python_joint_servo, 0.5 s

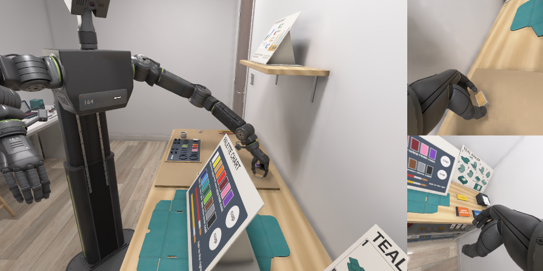R joints 119 85 -124 125 63 -57 47, 463 -340 278, 0 0 -100, 100 2 0, 47, tips 13 9 104, 18 69 105, 3 69 105, -11 69 102, -23 71 92. L joints 51 50 -73 53 70 -28 13, 605 445 34, 0 0 -100, -100 -9 0, 22, tips 12 -15 104, 13 -64 106, 5 -37 62, -8 -34 55, -18 -32 50. Torso joints 864. Base. Camera 985 -431 563, -59 72 -36, 77 64 3
right.servo_j([2.082, 1.492, -2.169, 2.186, 1.091, -0.993, 0.824])
right.gripper.move(0.047)
right.move_thumb(0.013, 0.009, 0.104)
right.move_index(0.018, 0.069, 0.105)
right.move_middle(0.003, 0.069, 0.105)
right.move_ring(-0.011, 0.069, 0.102)
right.move_little(-0.023, 0.071, 0.092)
left.servo_j([0.889, 0.874, -1.276, 0.920, 1.227, -0.483, 0.224])
left.gripper.move(0.022)
left.move_thumb(0.012, -0.015, 0.104)
left.move_index(0.013, -0.064, 0.106)
left.move_middle(0.005, -0.037, 0.062)
left.move_ring(-0.008, -0.034, 0.055)
left.move_little(-0.018, -0.032, 0.050)
torso.move(0.864)
base.move(0.000, 0.000, 0.000)

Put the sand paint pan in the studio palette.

right.gripper.move(0.046)
right.move_thumb(0.012, 0.010, 0.104)
right.move_ring(-0.010, 0.069, 0.102)
right.move_little(-0.023, 0.070, 0.091)
left.servo_j([0.877, 0.852, -1.273, 0.882, 1.240, -0.464, 0.199])
left.gripper.move(0.001)
left.move_thumb(0.013, -0.023, 0.104)
left.move_index(0.013, -0.052, 0.104)
left.move_ring(-0.009, -0.034, 0.055)
